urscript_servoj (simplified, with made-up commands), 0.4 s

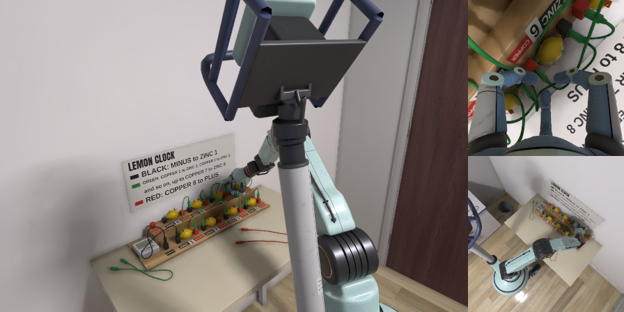R joints 27 35 86 81 42 -111, 659 -176 108, 72 32 -62, 57 24 79, 28, tips 0 -22 132, 19 11 132, -20 11 132. Torso joints 195. Base. Camera -300 563 697, 72 -60 -34, -65 -76 -4
servoj([0.4762, 0.6132, 1.5046, 1.4146, 0.7354, -1.9330])
rq_move(204)
set_thumb([0.000, -0.022, 0.132])
set_index([0.019, 0.011, 0.132])
set_middle([-0.020, 0.011, 0.132])
set_torso([0.195])
set_base([0.000, 0.000, 0.0000])

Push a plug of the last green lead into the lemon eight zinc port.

servoj([0.5339, 0.4724, 1.5936, 1.3533, 0.7944, -1.8665])
